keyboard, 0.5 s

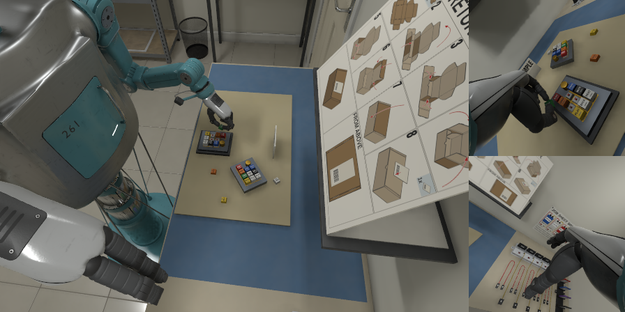R -142 289 69, 0 100 0, 95 0 -32, 96, tips 15 -12 123, 21 106 124, 4 106 125. L -68 762 642, 0 100 0, -88 0 47, 4, tips 18 -33 107, 19 -59 109, 6 -44 68. Base. Camera 818, -3 83 56, 100 3 0

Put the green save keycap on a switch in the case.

L> a22 f1 s8 q15 x4
